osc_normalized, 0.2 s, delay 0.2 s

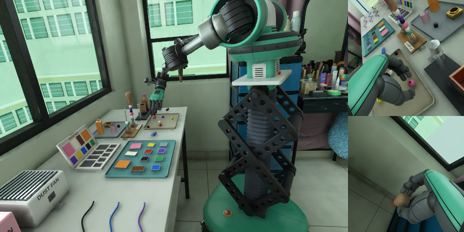R 577 -222 207, 0 -2 -100, 50 -86 2, 26, tips 14 25 124, 23 66 126, 6 66 125, -10 43 56, -22 42 51. L 530 141 41, 8 7 -99, 33 -94 -4, 26, tips 15 -26 125, 24 -67 125, 7 -67 126, -10 -40 66, -22 -39 59. Base. Camera -242 971 414, 57 -75 -34, -81 -58 -8

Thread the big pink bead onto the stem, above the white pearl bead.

[0.000, 0.000, 0.000, 0.000, 0.000, 0.000, 0.76, 0.000, 0.000, 0.000, 0.000, 0.000, 0.000, 0.000, 0.000, 0.000, 0.000, 0.000, 0.000, 0.000, 0.000, 0.000, -0.007, 0.018, -0.053, 0.000, 0.000, 0.000, 0.50, 0.000, -0.011, 0.000, 0.000, 0.000, 0.000, 0.000, 0.007, 0.000, 0.000, 0.000, 0.000, 0.000, 0.000, 0.000, 0.000, 0.000, 0.000]
